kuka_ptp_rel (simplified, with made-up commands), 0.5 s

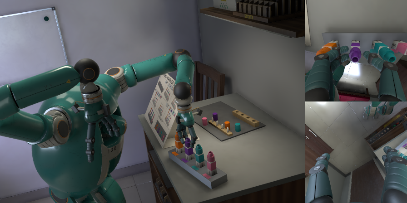R joints 30 125 19 119 135 -96 -47, 307 -314 347, 0 0 -100, 0 100 0, 126, tips 0 -75 146, 12 74 147, -12 74 147. L joints 106 60 -82 116 -85 80 37, 424 118 116, 0 0 -100, 75 -66 0, 35, tips 0 27 145, 12 -26 147, -12 -26 146. Torso joints 442. Base. Camera 861 -1082 832, -40 84 -37, 92 37 -14

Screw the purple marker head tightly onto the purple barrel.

L: PTP_REL {A1 -0.08, A2 0.02, A3 -0.02, A4 -0.13, A5 -0.03, A6 0.07, A7 24.40}
L: GRIP(35.4)
